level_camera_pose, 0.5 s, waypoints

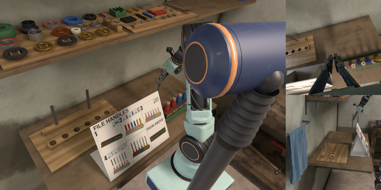R 164 662 917, -30 90 31, 72 0 69, 8. Base. Camera 942, 6 65 75, 100 -9 0
R541666479470590531572500569008 B500500500

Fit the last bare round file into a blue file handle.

R576664490470590531573500569000
